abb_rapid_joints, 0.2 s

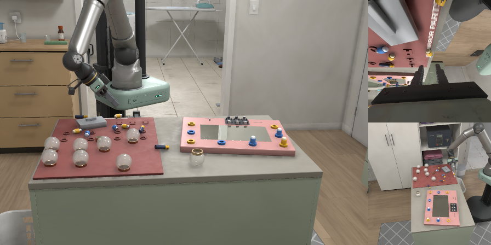R joints 48 29 -9 113 38 71 -150, 355 -249 77, 22 61 -76, -94 34 0, 30. Torso joints 501. Base. Camera 1679 -988 563, -72 60 -35, 63 78 3
MoveAbsJ [48.3,28.9,-8.7,113.2,37.8,70.5,-150.3], vmax, fine, tool0;
g_MoveTo 30.1;
Set_torso [501.2];
Set_base [0.0,0.0,0.0];

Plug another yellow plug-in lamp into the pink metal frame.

MoveAbsJ [48.3,29.8,-8.1,112.4,36.6,70.7,-152.6], vmax, fine, tool0;
